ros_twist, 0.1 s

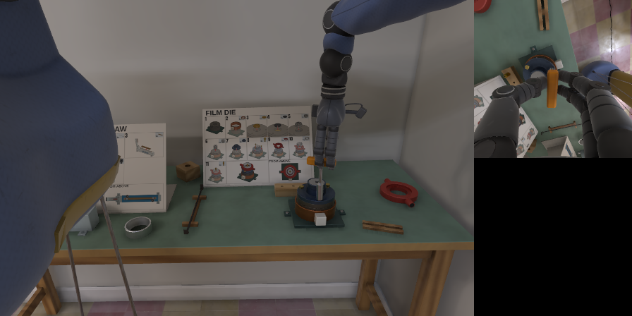R 582 -549 1035, 0 0 -100, -96 28 1, 14, tips 0 -20 176, 15 17 178, -15 17 178. Base. Camera -254 -434 1410, 90 15 -41, 15 -99 -4

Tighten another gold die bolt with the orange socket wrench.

twist: {linear: {x: -0.018, y: 0.013, z: 0.000}, angular: {x: 0.00, y: -0.01, z: -1.71}}
gripper: {position: 0.000}
thumb: {thumb_x: 0.000, thumb_y: 0.000, thumb_z: 0.000}
index: {index_x: 0.000, index_y: 0.000, index_z: 0.000}
middle: {middle_x: 0.000, middle_y: 0.000, middle_z: 0.000}
cmd_vel: {linear: {x: 0.000, y: 0.000}, angular: {z: 0.00}}
